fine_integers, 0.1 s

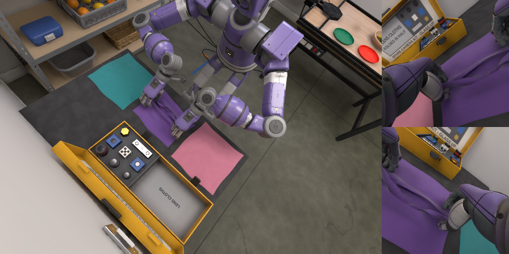R 489 -92 814, 0 0 -100, 100 -5 0, 35, tips 15 24 123, 21 69 124, 4 78 124, -12 82 122. L 501 91 814, 2 0 -100, -100 5 -2, 25, tips 17 -36 120, 21 -74 125, 4 -77 124, -12 -81 121. Base. Camera 871 248 1663, -44 -13 -89, -65 73 21
48906,-9155,81415,22721,21694,53,3532,1494,2357,12324,2061,6946,12408,401,7832,12408,-1204,8151,12178,50059,9095,81416,-21580,22704,-238,2479,1654,-3593,12031,2055,-7437,12518,408,-7708,12403,-1240,-8072,12148,0,0,0

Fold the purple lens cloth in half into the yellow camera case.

49126,-9263,81006,22695,21610,124,1449,1609,3691,12094,2061,6458,12338,404,7013,12397,-1204,7024,12178,49944,9218,80954,-21611,22728,-95,1922,1598,-3233,12248,2090,-6499,12341,409,-7066,12391,-1241,-6833,12150,12,2,2
